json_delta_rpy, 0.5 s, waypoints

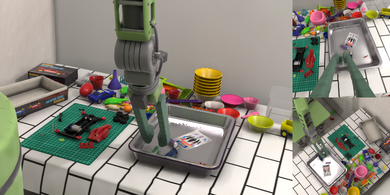R 678 -139 57, 50 0 -87, 1 -100 0, 19. Camera -226 -442 602, 85 32 -42, 37 -93 5

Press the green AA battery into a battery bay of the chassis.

{"arm": {"position": {"x": -2.3, "y": 0.7, "z": -16.8}, "rotation": {"roll": 0.0, "pitch": 0.0, "yaw": -0.6}}}
